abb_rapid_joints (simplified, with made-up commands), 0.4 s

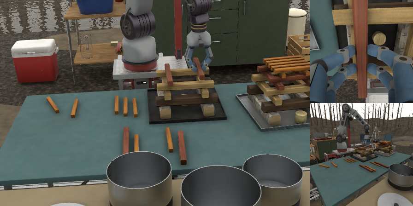R joints -34 12 125 0 44 124, 641 233 169, 0 0 -100, 0 -100 0, 15, tips 18 -15 146, 18 16 146, -18 16 146, -18 -15 146. Torso joints 357. Base. Camera 2272 8 820, -90 2 -44, 5 100 -4
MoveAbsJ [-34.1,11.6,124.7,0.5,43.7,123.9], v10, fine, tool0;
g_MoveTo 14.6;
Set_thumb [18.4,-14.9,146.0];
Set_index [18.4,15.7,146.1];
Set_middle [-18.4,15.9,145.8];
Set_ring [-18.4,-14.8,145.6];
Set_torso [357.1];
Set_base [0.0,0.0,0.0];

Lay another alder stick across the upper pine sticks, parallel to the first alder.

MoveAbsJ [-34.0,13.4,125.7,0.5,40.9,123.6], v50, fine, tool0;
g_MoveTo 15.7;
Set_thumb [18.4,-16.0,146.0];
Set_index [18.4,16.7,146.2];
Set_middle [-18.4,16.9,145.9];
Set_ring [-18.4,-16.0,145.7];
Set_base [0.0,0.2,0.0];
